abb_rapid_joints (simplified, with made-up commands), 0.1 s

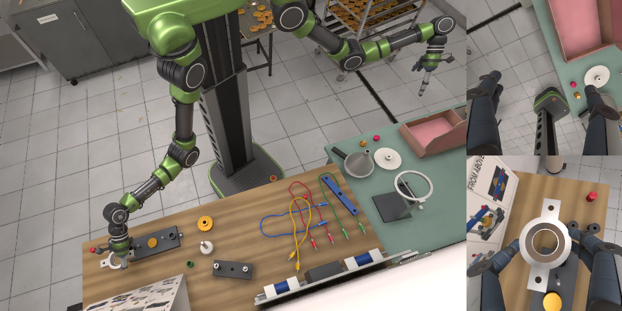R joints 75 14 88 -147 65 -88, 265 -794 948, -3 -52 -86, -100 5 0, 69, tips 0 -43 145, 12 44 146, -12 44 146. L joints 59 42 69 43 -113 91, 458 701 1069, 4 4 -100, 69 -73 0, 126, tips 0 75 145, 12 -74 147, -12 -74 147. Torso joints 716. Base. Camera 747 -428 2047, -45 22 -87, 58 81 -10
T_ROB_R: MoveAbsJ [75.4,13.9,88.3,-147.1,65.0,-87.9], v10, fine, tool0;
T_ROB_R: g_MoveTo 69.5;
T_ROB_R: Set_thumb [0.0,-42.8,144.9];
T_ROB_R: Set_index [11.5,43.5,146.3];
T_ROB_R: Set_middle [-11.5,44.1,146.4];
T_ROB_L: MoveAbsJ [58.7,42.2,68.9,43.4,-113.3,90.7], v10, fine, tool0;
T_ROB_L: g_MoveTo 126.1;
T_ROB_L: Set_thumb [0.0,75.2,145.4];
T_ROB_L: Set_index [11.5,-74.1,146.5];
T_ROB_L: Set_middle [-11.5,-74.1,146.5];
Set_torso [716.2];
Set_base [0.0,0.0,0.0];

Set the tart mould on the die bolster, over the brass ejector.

T_ROB_R: MoveAbsJ [72.6,4.7,102.0,-150.1,67.3,-82.5], v600, fine, tool0;
T_ROB_R: g_MoveTo 54.7;
T_ROB_R: Set_thumb [0.0,-11.2,137.4];
T_ROB_R: Set_index [11.5,15.7,141.3];
T_ROB_R: Set_middle [-11.5,16.2,141.4];
T_ROB_L: MoveAbsJ [58.7,42.2,68.7,43.4,-113.3,90.7], v10, fine, tool0;
Set_base [0.1,-0.1,0.0];
